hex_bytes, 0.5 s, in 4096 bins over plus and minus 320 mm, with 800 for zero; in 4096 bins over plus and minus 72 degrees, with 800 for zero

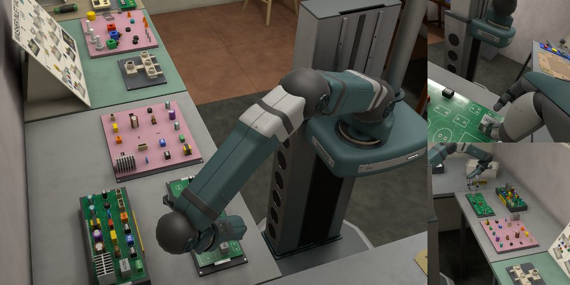R 19 844 615, -8 93 36, 95 -3 30, 14, tips 16 26 124, 16 66 125, 7 43 69. Base. Camera 909, 0 67 74, 100 0 0

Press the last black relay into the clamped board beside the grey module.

9117137DD84C7027BDDAB8008008008008008007FA7FF807800800800
